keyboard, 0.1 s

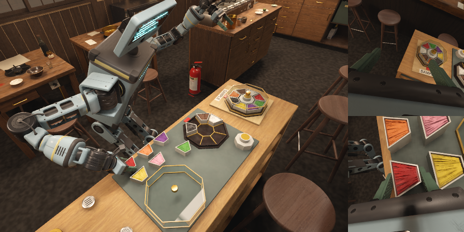R -244 812 538, 41 81 42, 73 -1 -69, 58. L 339 474 1360, 70 57 -42, -51 -1 -86, 110. Base. Camera 855, -3 68 73, 100 4 0

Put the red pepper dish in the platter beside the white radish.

R> r4 x8
